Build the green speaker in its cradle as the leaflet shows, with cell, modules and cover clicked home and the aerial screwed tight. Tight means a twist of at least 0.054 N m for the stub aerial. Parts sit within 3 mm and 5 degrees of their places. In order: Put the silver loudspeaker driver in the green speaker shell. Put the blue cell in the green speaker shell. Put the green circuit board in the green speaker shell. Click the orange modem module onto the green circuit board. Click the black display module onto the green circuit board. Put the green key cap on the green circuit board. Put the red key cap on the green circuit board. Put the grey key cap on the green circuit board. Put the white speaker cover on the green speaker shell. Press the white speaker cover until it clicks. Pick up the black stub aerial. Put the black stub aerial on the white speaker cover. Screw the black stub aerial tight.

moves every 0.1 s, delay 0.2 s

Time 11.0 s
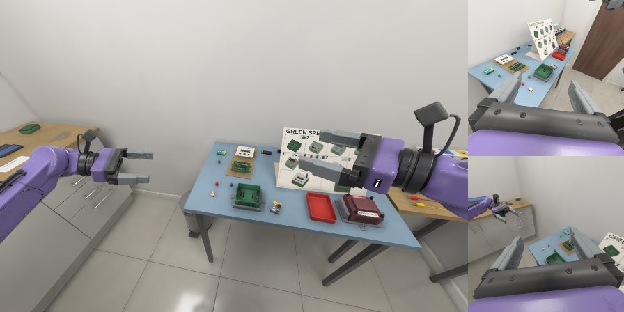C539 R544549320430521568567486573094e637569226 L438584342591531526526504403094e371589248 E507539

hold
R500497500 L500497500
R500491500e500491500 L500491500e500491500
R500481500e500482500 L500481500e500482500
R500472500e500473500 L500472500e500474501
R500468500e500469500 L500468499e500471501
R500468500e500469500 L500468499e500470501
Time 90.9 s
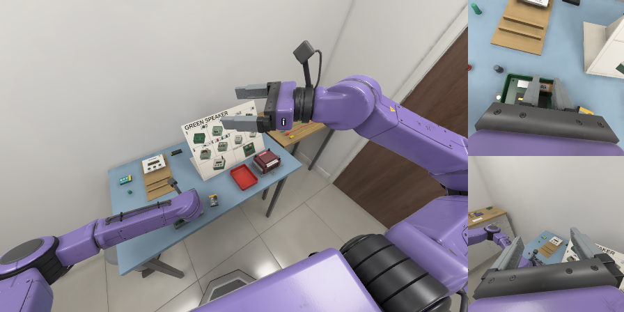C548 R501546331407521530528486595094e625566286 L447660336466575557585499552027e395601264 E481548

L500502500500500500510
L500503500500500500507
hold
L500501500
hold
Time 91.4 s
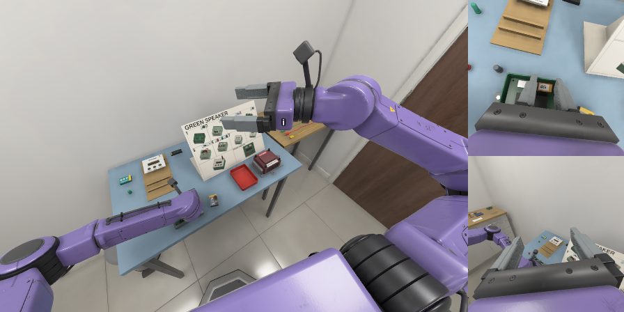C548 R501546331407521530528486595094e625566286 L447660337466575557585499552034e395601264 E481548

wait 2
L500498500
L500495500
L500489500
L500483500
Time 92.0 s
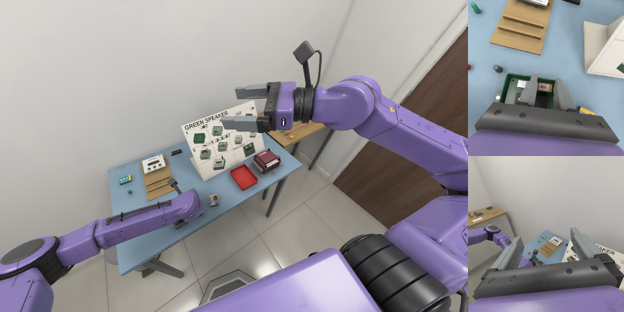C548 R501546331407521530528486595094e625566286 L447660337466575557585500552034e395601264 E481548

L500480500
L500480500
L500483500
L500487500
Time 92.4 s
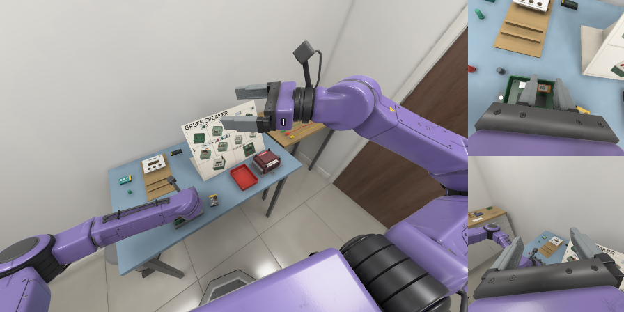C548 R501546331407521530528486595094e625566287 L447655337466575557585499552034e394598265 E481548

L500491500
hold
hold
hold
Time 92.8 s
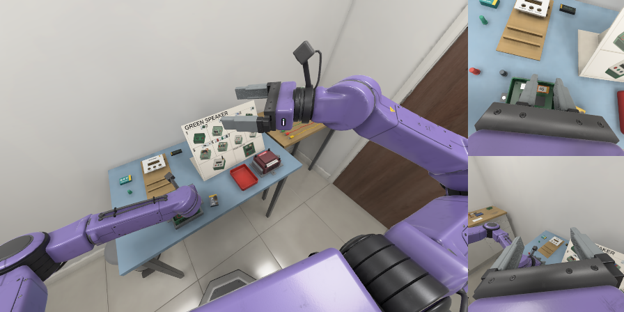C548 R501546331407521530528486595094e625566286 L447652337466575557585499552034e394597265 E481548

hold
B504500500
B515500499
B530500497
B544500496
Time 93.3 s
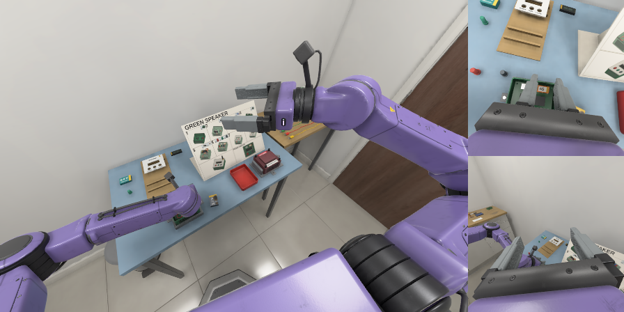C548 R501546331407521530528486595094e625566287 L447651337466575557585499552034e393597265 E481548

B554500495
B558500494
B557500494
B551500495
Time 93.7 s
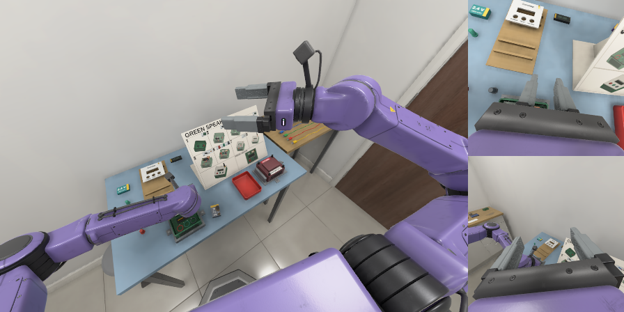C548 R501546331407521530528486595094e624566289 L447651337466575557585500552034e393597268 E481548

B541500496
B527500497
hold
hold
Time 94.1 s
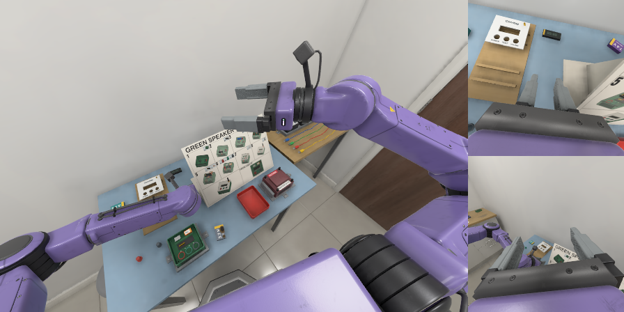C548 R501546330407521530528486595094e625566285 L447652336466575556585500552034e394596264 E481548

hold
hold
hold
hold
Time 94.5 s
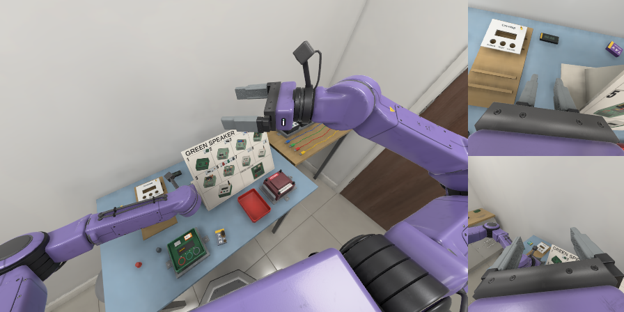C548 R501546331407520530528486595094e624566288 L447651337466575557585499552034e393597266 E481548

hold
hold
hold
hold
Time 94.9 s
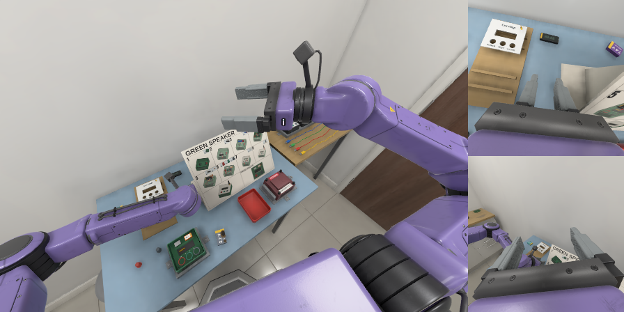C548 R501546330407521530528486595094e625566286 L447652336466575557585500552034e394597264 E481548

hold
L498500501
L492499504
L483498507501500501500
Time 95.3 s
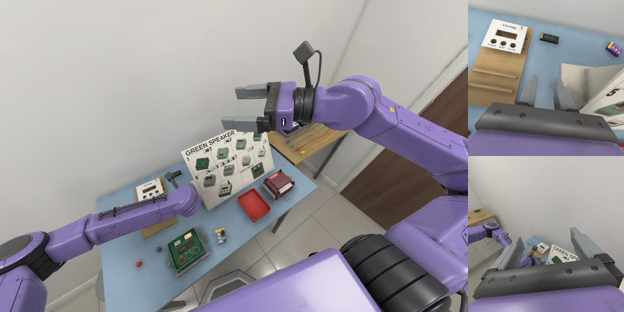C548 R501546331407521530528486595094e625566287 L447651337466575557585500552034e393597265 E481548

L469497514502500501500
L457496519503501502500
L447495526504501502500
L442494531504501503536
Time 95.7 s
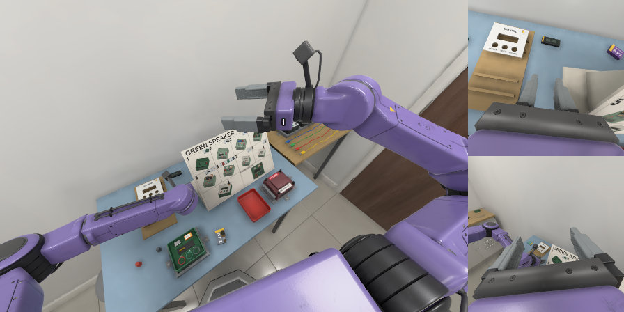C548 R501546331407521530528486595094e625566287 L443651338465574557585500552034e392596263 E481548

L445495537505501503500
L455497543505501503536
L473502548505501503500
L490507551505501503500e521511521
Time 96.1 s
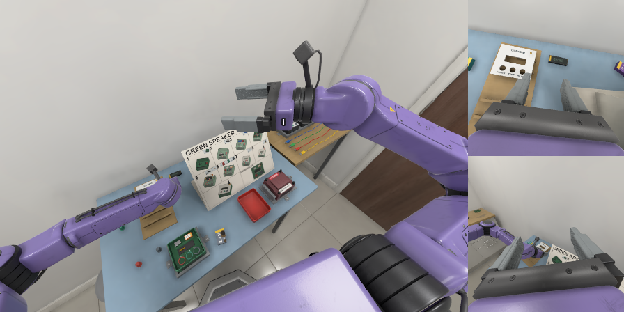C548 R501546331407521530528486595094e625566287 L427650347464571560586500552070e387595258 E481548

L505513549505501503500e529515526
L513517543
L516519533503501502500
L514519523
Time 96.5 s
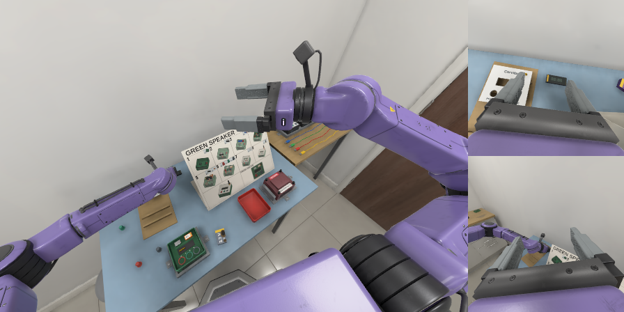C548 R501546331407521530528486595094e625566287 L420651362462567564586500551082e391597262 E481548

L510515513
L506512506
L503507502501500500500
hold
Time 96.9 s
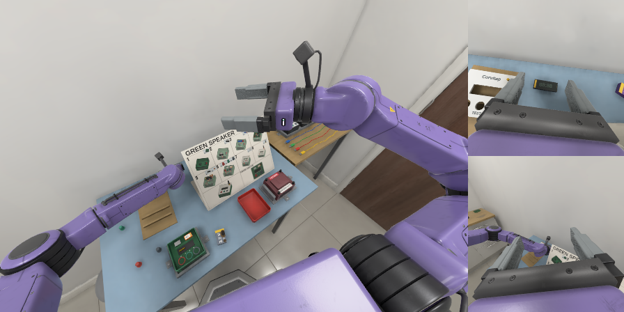C548 R501546331407521530528486595094e625566286 L424657371462565566586500550082e399601268 E481548

hold
hold
hold
L499504503
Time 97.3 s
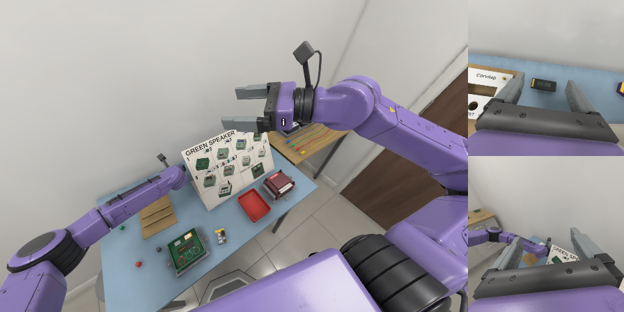C548 R501546331407521530528486595094e625566287 L425659371462564566586500550082e400602268 E481548

L498508505
L496514508
L495518510
L495521510
L496522509
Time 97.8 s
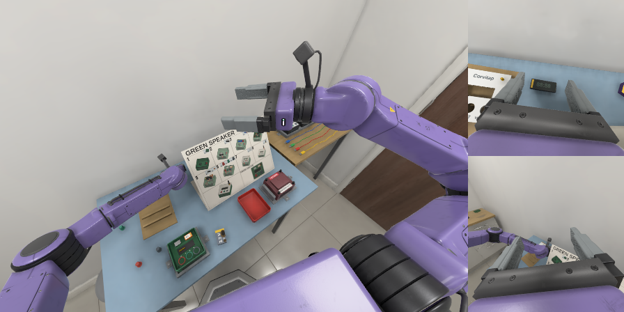C548 R501546331407521530528486595094e625566287 L425660373461564566586500550082e401603269 E481548

L496520507
L498517504
L498513502
L500508501
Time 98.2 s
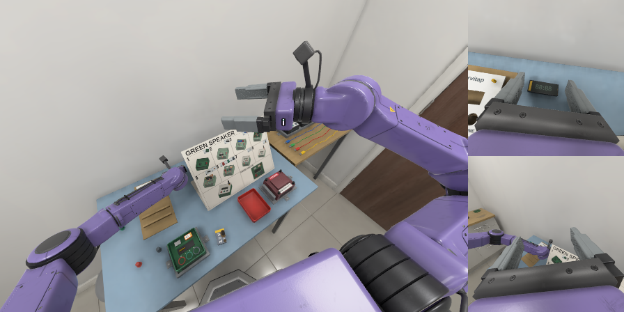C548 R501546331407521530528486595094e625566286 L423667376461564566586500550082e405606270 E481548

hold
L500502500
hold
hold
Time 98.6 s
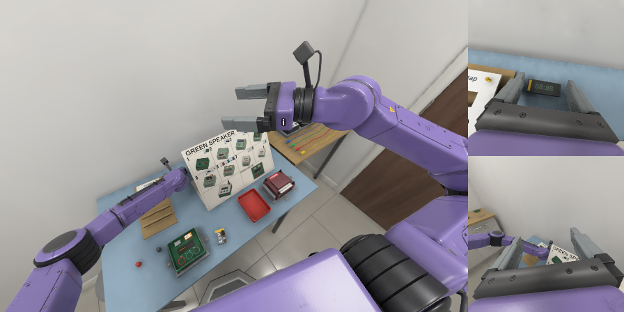C548 R501546331407521530528486595094e625566286 L423670376462564566586500550082e406607270 E481548

hold
L500500500500500500460
L500500500500500500460
L500500500500500500460
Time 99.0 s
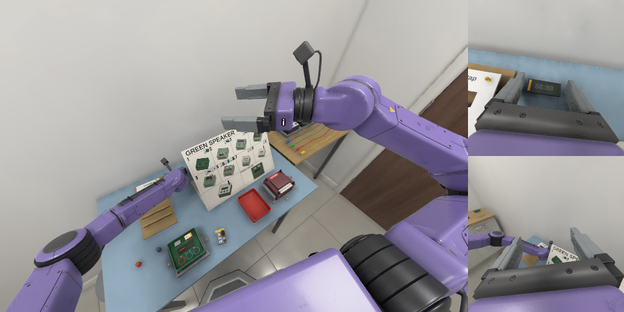C548 R501546331407521530528486595094e625566286 L423670376462564566586500550081e406607270 E481548

L500500500500500500490
L500500500500500500490
L500500500500500500490
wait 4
L500496500
L500492500
L500484500
L500476500
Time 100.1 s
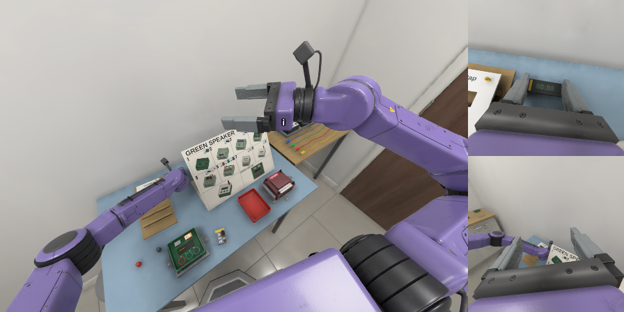C548 R501546331407521530528486595094e625566286 L423670376462564566586500550065e406607270 E481548

L500468500
L500463500e488486499
L499462500
L500466500
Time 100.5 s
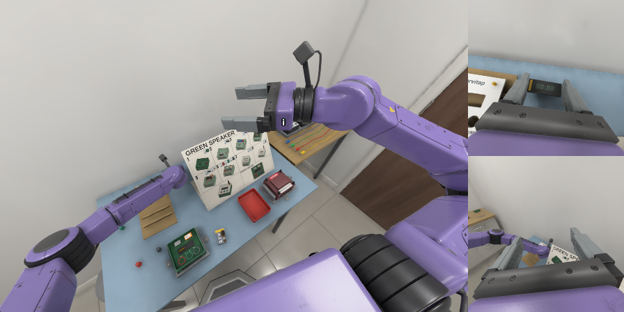C548 R501546331407521530528486595094e625566286 L423663376462564566587500550065e404604270 E481548

L500473500
L500481500
hold
L500494500
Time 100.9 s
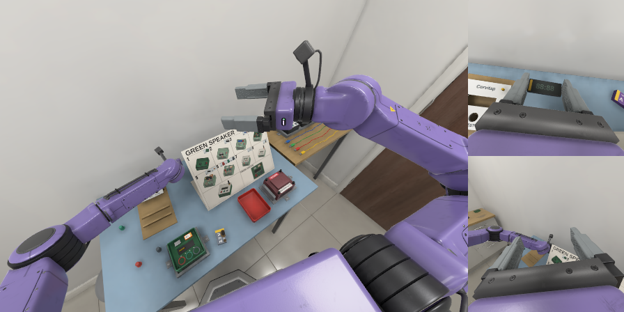C548 R501546331407521530528486595094e625566287 L423653376462564566586500550065e401600270 E481548

hold
hold
hold
B499500500
B491500500
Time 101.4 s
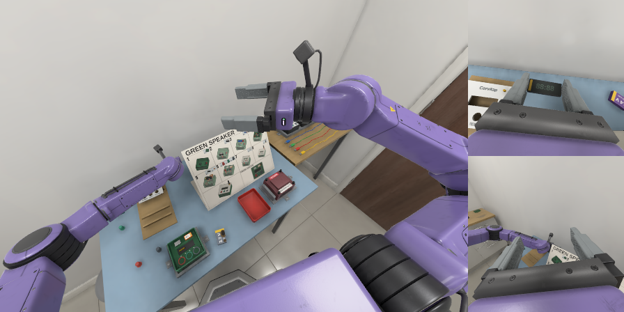C548 R501546331407521530528486595094e625566286 L423651376462564566586500550065e400599270 E481548

B478500500
B462500501
B450500502
B442500502
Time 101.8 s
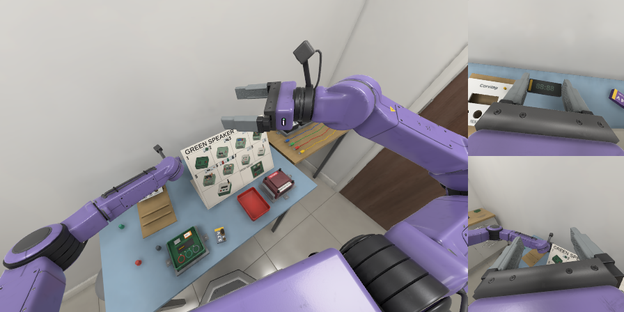C548 R501546330407521530528487595094e626566284 L423652375462565566586500550065e401598268 E481548

B441500502
B446500502
B456500501
B470500501
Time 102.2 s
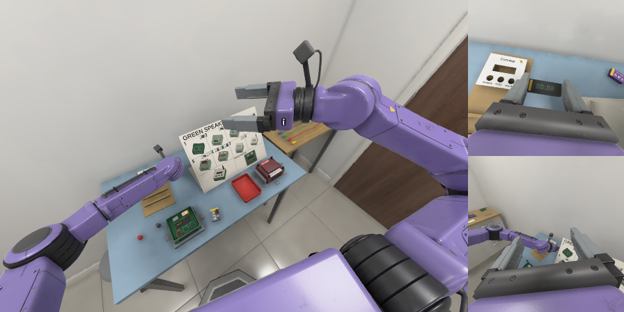C548 R501546331407521530528486595094e625566288 L423650377462564567586500550065e400599271 E481548

B486500500
hold
hold
hold
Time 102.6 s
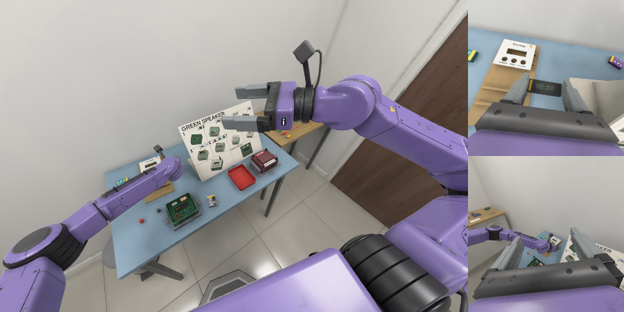C548 R501545331407520530528486595094e624566288 L423650377461564567586500550065e400599272 E481548

hold
hold
hold
hold
